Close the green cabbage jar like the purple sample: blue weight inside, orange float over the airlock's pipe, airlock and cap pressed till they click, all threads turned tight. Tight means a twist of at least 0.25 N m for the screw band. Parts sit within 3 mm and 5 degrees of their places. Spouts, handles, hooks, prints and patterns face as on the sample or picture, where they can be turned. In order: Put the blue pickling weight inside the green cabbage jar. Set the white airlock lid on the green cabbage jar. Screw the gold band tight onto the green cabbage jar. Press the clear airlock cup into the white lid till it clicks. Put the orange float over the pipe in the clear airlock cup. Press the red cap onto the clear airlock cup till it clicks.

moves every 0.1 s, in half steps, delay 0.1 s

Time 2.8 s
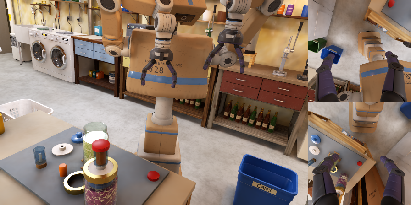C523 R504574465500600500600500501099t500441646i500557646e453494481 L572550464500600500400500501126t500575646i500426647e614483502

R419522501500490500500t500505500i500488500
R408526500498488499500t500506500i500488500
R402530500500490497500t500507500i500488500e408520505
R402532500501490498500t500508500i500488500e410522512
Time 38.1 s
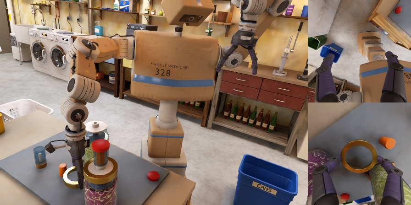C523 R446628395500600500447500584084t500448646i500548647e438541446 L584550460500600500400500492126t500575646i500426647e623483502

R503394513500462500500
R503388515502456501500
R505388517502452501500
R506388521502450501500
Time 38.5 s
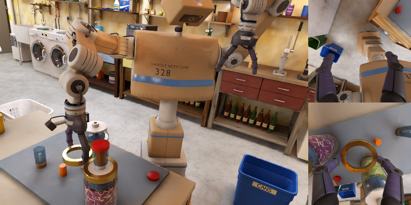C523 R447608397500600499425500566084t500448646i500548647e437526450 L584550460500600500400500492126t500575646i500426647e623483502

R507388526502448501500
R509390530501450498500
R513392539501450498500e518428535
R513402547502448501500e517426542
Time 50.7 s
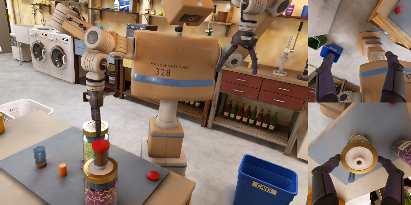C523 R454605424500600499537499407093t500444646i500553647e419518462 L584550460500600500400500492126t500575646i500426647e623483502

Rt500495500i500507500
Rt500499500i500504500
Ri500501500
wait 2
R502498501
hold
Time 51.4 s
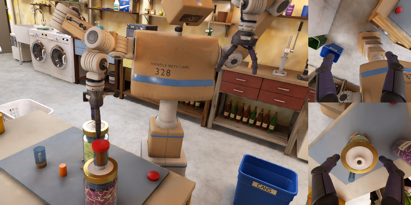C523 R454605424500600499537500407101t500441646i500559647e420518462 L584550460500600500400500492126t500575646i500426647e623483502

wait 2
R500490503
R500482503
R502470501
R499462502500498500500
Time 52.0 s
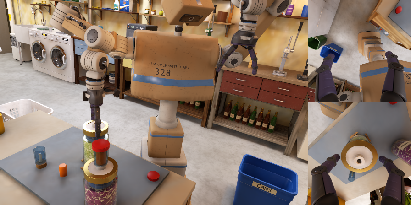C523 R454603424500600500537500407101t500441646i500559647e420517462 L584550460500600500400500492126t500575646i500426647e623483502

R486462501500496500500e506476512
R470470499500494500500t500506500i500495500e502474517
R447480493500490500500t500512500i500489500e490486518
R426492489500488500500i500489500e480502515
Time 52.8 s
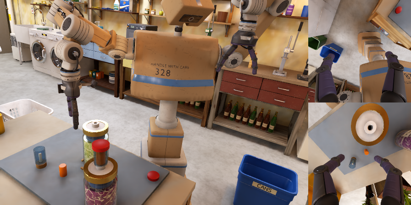C523 R431598419501600501548500412071t500454646i500542647e413516469 L584550460500600500400500492126t500575646i500426647e623483502

R408544487499486502500t500507500i500495500e482540493
R418552487499486502500t500504500i500496500e486548486
R432558491499486502500t500505500e487550487
R451556494499488502500t500501500i500499500e491548485
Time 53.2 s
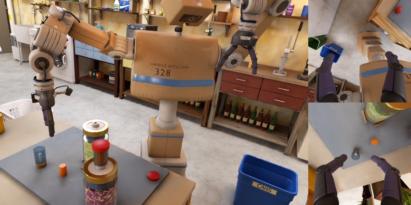C523 R410611416501600501558500419058t500461646i500536647e409525468 L584550460500600500400500492126t500575646i500426647e623483502

R473546499497490503500t500508499i500489498e494540488
R487536500499492502500t500503500i500499500e498532490
R496520502499494502500t500508499i500490498e501518493
R499510502t500499500i500504500e501512496
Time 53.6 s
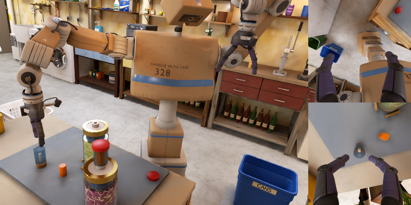C523 R406619415500600500563500422048t500466646i500531646e408531466 L584550460500600500400500492126t500575646i500426647e623483502

Re501510496
Ri500506501
R503498503
hold
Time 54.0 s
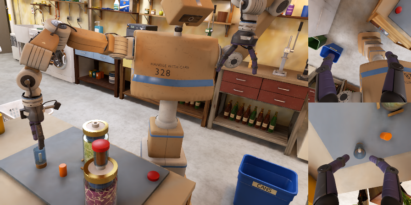C523 R405620415500600500563500423051t500466646i500534646e407533466 L584550460500600500400500492126t500575646i500426647e623483502

hold
hold
R502504504
R502516504
R502528501
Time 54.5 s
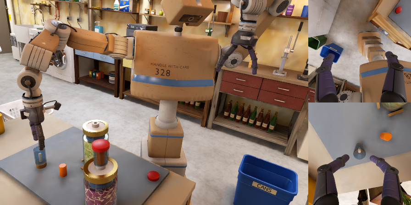C523 R406621415500600500563500423052t500465646i500534647e407534466 L584550460500600500400500492126t500575646i500426647e623483502

R502534501
R503534503e502530491
R502528504t500504500i500495500e499530494
R502518504
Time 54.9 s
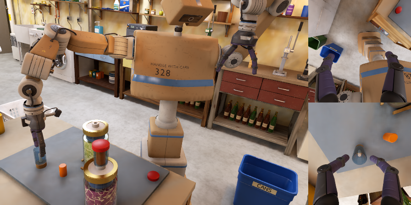C523 R406629415500600500563500423052t500465646i500534647e407539465 L584550460500600500400500492126t500575646i500426647e623483502

R503508503t500504500i500495500
Rt500504500i500495500
Rt500504500i500495500
Rt500504500i500495500
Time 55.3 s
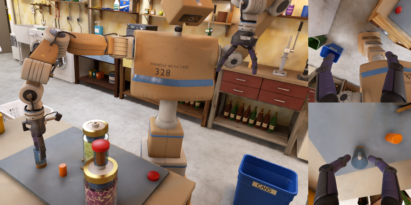C523 R406631415500600500563500423039t500472646i500527647e407540465 L584550460500600500400500492126t500575646i500426647e623483502

R500496503t500504500i500495500
Rt500504500i500495500
Rt500502500i500495499
Rt500506498i500489496
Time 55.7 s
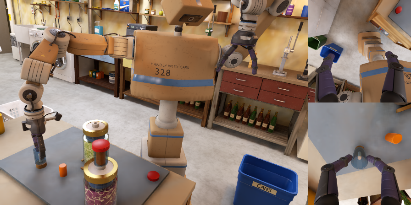C523 R405631415500600500563500423034t500474646i500525647e407540465 L584550460500600500400500492126t500575646i500426647e623483502

R503490503t500510497i500483494
R503478503
R505460504500498500500t500512497i500484495
R506442505
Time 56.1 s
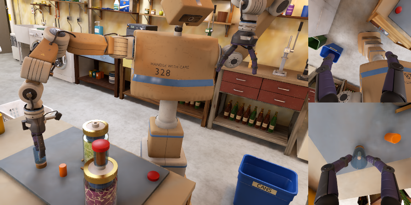C523 R406627415500600500564500423032t500474646i500523646e407538466 L584550460500600500400500492126t500575646i500426647e623483502

R516422508500496500500
R530408514500492500500
R545406521500490500500e507442513
R558408524502488501500e514434514
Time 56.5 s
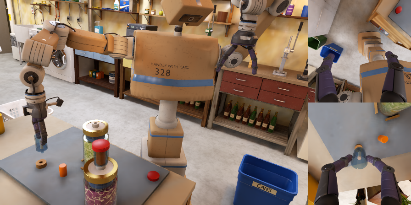C523 R410612416500600499567499426032t500474646i500523646e406529470 L584550460500600500400500492126t500575646i500426647e623483502

R570410528502486501500e520430514
R578416530501486498500e526428513
R587424532503486500500e531434510
R593432529503486500500e537442505
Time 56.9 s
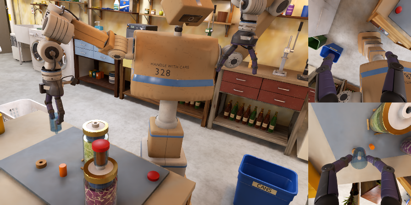C523 R427592423499600499575500434032t500474646i500523646e410514474 L584550460500600500400500492126t500575646i500426647e623483502

R598442525501486498500e544446500
R600450520501486498500e548454492
R591468509501486498500e548470482
R578482496501486498500
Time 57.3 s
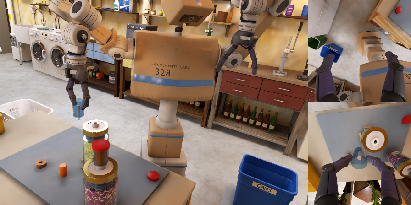C523 R446583427499600499581500442032t500475646i500523646e419504473 L584550460500600500400500492126t500575646i500426647e623483502

R552498490501490498500
R534506489501492498500
R518506494
R508504496
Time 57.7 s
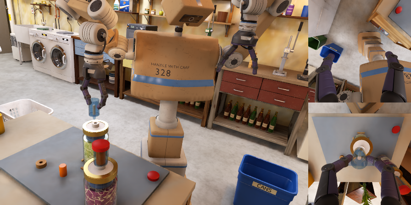C523 R454583424499600500585501447032t500475646i500523646e424504469 L584550460500600500400500492126t500575646i500426647e623483502

R503500500498498499500
R502498501
hold
hold
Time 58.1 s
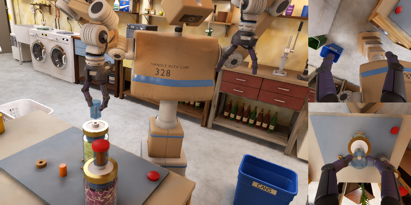C523 R455584424500600500585500447032t500475646i500523646e424504469 L584550460500600500400500492126t500575646i500426647e623483502

R500502503
R500506503
R502510504
R502510504502500501500
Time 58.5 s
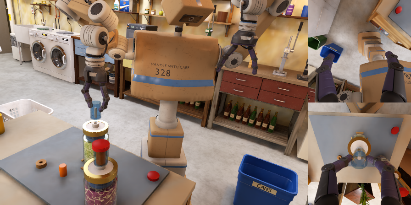C523 R455585424500600500585500447032t500475646i500523646e424505468 L584550460500600500400500492126t500575646i500426647e623483502

R500512503
R500512503
R500512503
R502508501
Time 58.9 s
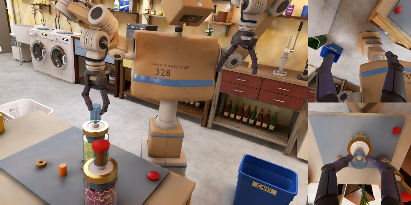C523 R455589424500600501585501447032t500475646i500523646e424507467 L584550460500600500400500492126t500575646i500426647e623483502

R503504503
hold
hold
hold
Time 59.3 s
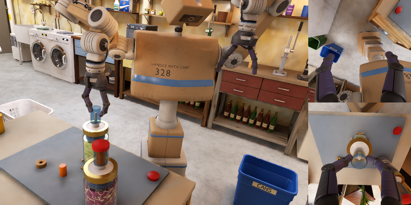C523 R455589424499600501585501447032t500474646i500523646e424507467 L584550460500600500400500492126t500575646i500426647e623483502

Rt500520492i500472489
R500498503t500531485i500458477
R500500503t500535482i500453472
R500504503i500452471
R502508501
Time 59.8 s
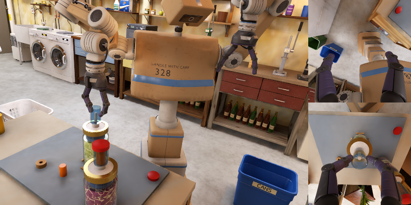C523 R455590424500600500585501447030t500477645i500523646e423507467 L584550460500600500400500492126t500575646i500426647e623483502

R503512503
R502518504
R500522503
R499526502501500498500
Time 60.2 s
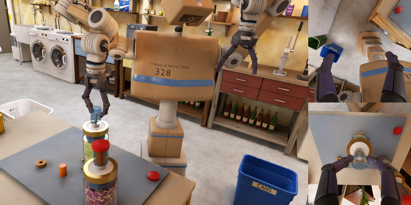C523 R455591424500600500585500447030t500476644i500523645e423508466 L584550460500600500400500492126t500575646i500426647e623483502

R500526503
R500520503
R500514503
R500508503
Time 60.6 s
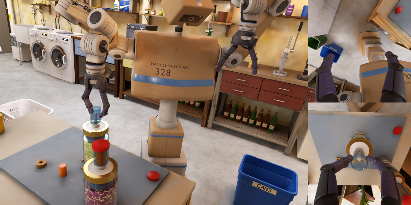C523 R455591424500600500585500447030t500476644i500522645e423508466 L584550460500600500400500492126t500575646i500426647e622483502

R500502503
hold
hold
Rt500526489i500462481
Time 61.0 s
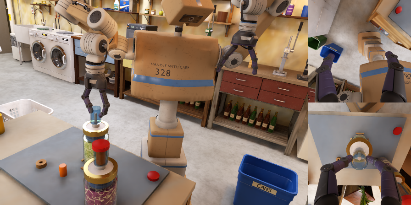C523 R455590424500600500585500447031t500475644i500523645e423508466 L584550460500600500400500492126t500575646i500426647e622483502

R500502503t500509497i500486496
Rt500499500i500501500
R500500503t500497500i500503500
Rt500496500i500504500
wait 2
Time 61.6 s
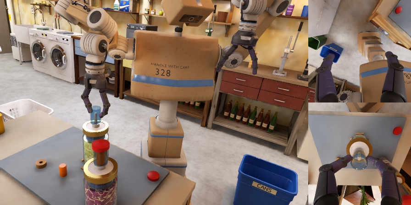C523 R455591424500600501585500447038t500471644i500526645e423508466 L584550460500600500400500492126t500575646i500426647e623483502

Rt500499501i500504501
R502496504t500498501i500504501
R502490504t500498501i500504501
R500480503
R502464501t500499501
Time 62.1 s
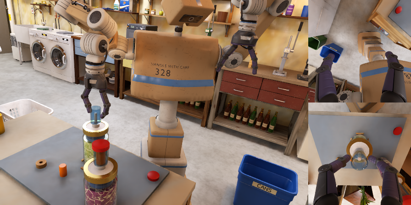C523 R455590424500600501585500447045t500469645i500531646e423507467 L584550460500600500400500492126t500575646i500426647e623483502

R500454500i500501500e515474510
R489450494500496500500
R474456484500492500500t500505500i500495500
R456476469499490502500i500495500
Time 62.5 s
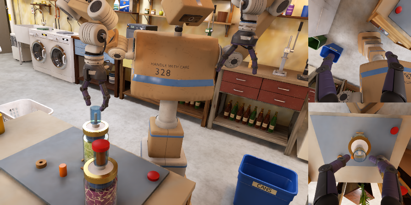C523 R453581423501600500586500449047t500468646i500531646e425502469 L584550460500600500400500492126t500575646i500426647e623483502

R439500458499488502500t500501500i500499500
R433530453500486500500t500508498i500489497
R436554455499486502500t500501500i500499500
R445576463499486502500t500508498i500489497
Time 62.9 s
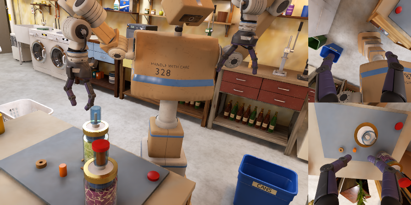C523 R441583413501600501590499457032t500475645i500524645e426507465 L584550460500600500400500492126t500575646i500426647e623483502

R454592471499484502500t500498501i500503502
R466602478499484502500e481576466
R476606485497484500500t500496501i500506502e478582470
R484602492497486500500e481578476
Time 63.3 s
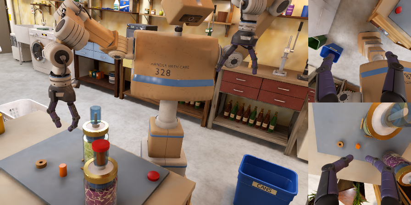C523 R431606406500600501595500469034t500474646i500525647e423521458 L584550460500600500400500492126t500575646i500426647e623483502

R493588497497486500500e487568481
R498568499497488500500e493552487
R499550502499492502500e498540490
R502528501499494502500e501526493
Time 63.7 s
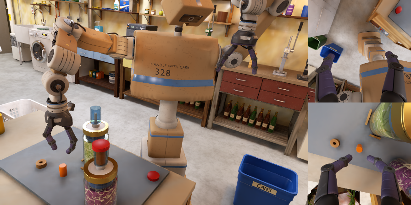C523 R430621405500600500597500477036t500473646i500526647e421532456 L584550460500600500400500492126t500575646i500426647e623483502

R503514503e501516496
Re500512497
R502498504
R500498503
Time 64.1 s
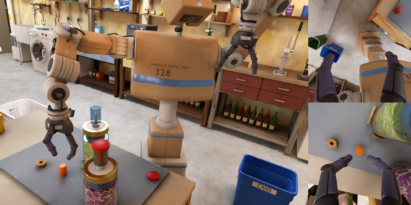C523 R430624405500600500598500479036t500473646i500527647e420535455 L584550460500600500400500492126t500575646i500426647e623483502

hold
hold
hold
R502506504
R502516504
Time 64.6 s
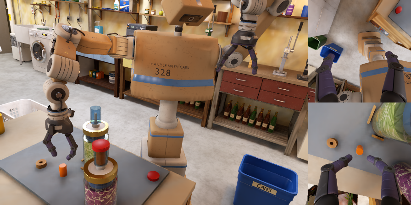C523 R430625405500600500598500479036t500473646i500527647e420535455 L584550460500600500400500492126t500575646i500426647e623483502

R500528503
R502534501
R503534503
R502528504t500505500i500494500
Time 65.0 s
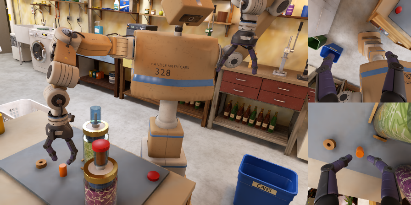C523 R430632405500600500598500479036t500473646i500527647e421540454 L584550460500600500400500492126t500575646i500426647e623483502

R500518503
R500508503
R503502503t500504500i500494500
Rt500504500i500494500
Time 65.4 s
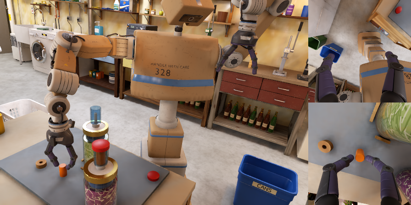C523 R429635405500600500598500479026t500478646i500521647e421541454 L584550460500600500400500492126t500575646i500426647e623483502

Rt500504500i500494500
Rt500501500i500497499
Rt500504498i500493497
hold
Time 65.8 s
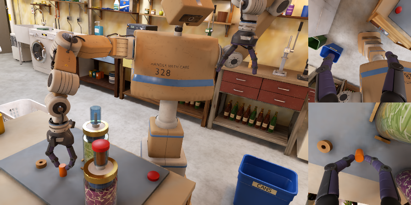C523 R430636405500600500598500479021t500480646i500518647e421541454 L584550460500600500400500492126t500575646i500426647e623483502

R500496503t500506498i500492497
R500490503i500493498
R502480504
R502464504t500505499
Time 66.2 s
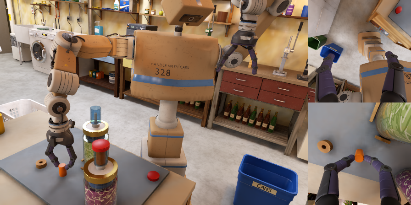C523 R429634405500600500598500479020t500481646i500518647e421541454 L584550460500600500400500492126t500575646i500426647e623483502

R502448504
R505428504
R506412505
R509402508
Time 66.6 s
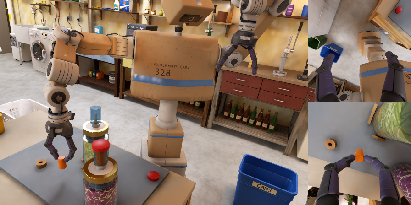C523 R430623405500600500598500479020t500481646i500518647e420533456 L584550460500600500400500492126t500575646i500426647e623483502

R512394510e515440510
R514390511e524428512
R519392515500498500500e530424514
R523394519e533426516
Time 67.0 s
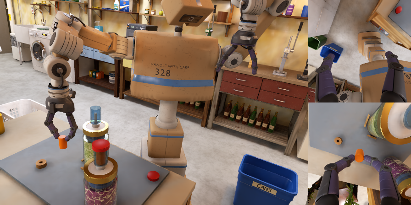C523 R432601407500600499598500479020t500481646i500518647e422518460 L584550460500600500400500492126t500575646i500426647e623483502

R528396523e538428520
R537400527e542428524
R546406535e543430530
R556420543e534442531
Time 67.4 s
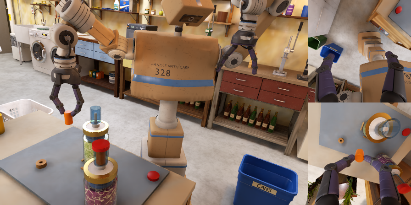C523 R438580411500600499598500480020t500481646i500518647e429503467 L584550460500600500400500492126t500575646i500426647e623483502

R562440548e527454530
R560468546e515468525
R551494542e504484514
R536510529
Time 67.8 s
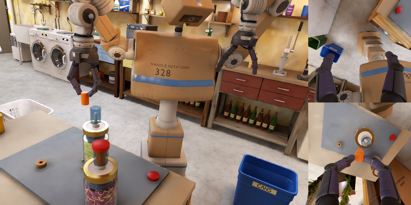C523 R450570421499600499598501480020t500481646i500518647e431495474 L584550460500600500400500492126t500575646i500426647e623483502

R520516516501498498500
R511514509
R508508506501500498500
R503502505
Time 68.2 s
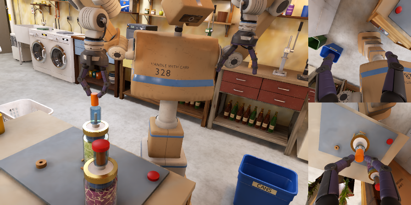C523 R454573424500600500598500481020t500481646i500518647e429497473 L584550460500600500400500492126t500575646i500426647e623483502

hold
R500498503
hold
hold
R500502503
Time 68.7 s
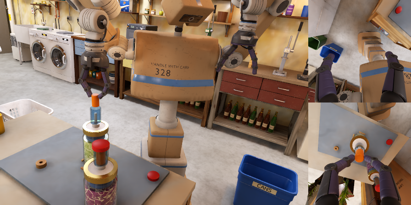C523 R454573424500600500598500480020t500481646i500518647e429497473 L584550460500600500400500492126t500575646i500426647e623483502

R500506503
R500512503
R500518503
R500522503
